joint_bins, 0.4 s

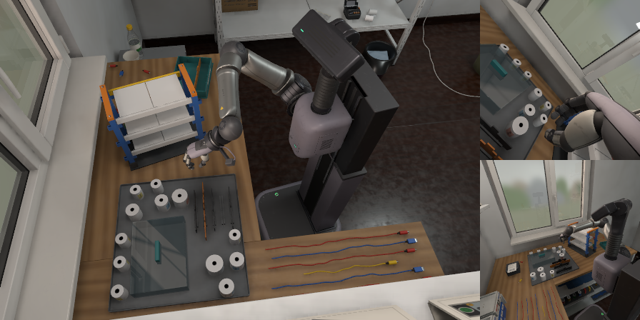R joints 129 18 76 103 -99 -83 94, 495 47 277, 12 -2 -99, 97 -19 12, 14, tips 12 26 104, 20 53 105, 6 52 105, -9 34 55. Torso joints 704. Base. Camera 523 646 1207, -15 -52 -84, -96 28 0

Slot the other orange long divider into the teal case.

98 115 102 139 91 146 166 48 128 128 128 128 128 128 128 128 128 128 128 128 129 128 128 128
